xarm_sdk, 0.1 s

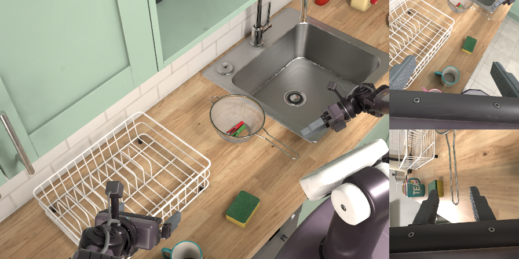R 430 -515 95, 42 80 -44, 11 -52 -85, 45. L 406 113 432, 31 -69 -65, -87 -48 9, 110. Camera -53 396 1301, 47 -44 -76, -72 -69 -5
right.set_servo_cartesian([429.6, -514.6, 95.0, -117.3, -17.7, -18.7])
right.set_gripper_position(345)
left.set_servo_cartesian([406.4, 113.2, 432.4, 172.2, -49.1, -55.4])
left.set_gripper_position(850)

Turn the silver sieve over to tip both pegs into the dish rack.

right.set_servo_cartesian([428.4, -499.2, 85.9, -117.3, -17.7, -18.7])
left.set_servo_cartesian([406.2, 113.5, 432.4, 172.2, -49.2, -55.5])
